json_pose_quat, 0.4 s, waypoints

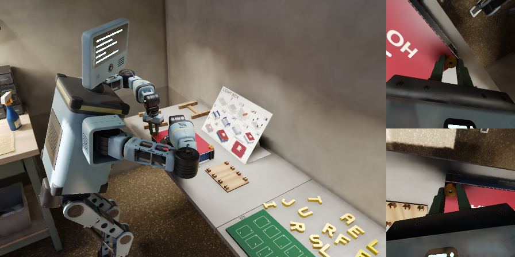R 384 -222 945, 0 0 -100, -36 93 0, 25. L 385 62 945, 0 0 -100, -61 80 0, 26. Base. Camera -193 -1281 1842, 46 73 -51, 85 -53 1
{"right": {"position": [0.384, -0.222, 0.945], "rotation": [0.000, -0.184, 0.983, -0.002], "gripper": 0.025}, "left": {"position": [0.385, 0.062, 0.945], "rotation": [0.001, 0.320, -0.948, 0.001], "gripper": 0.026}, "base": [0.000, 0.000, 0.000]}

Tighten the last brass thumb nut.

{"right": {"position": [0.384, -0.221, 0.945], "rotation": [-0.001, 0.262, 0.965, -0.002], "gripper": 0.016}, "left": {"rotation": [0.001, -0.130, -0.991, 0.000], "gripper": 0.016}}
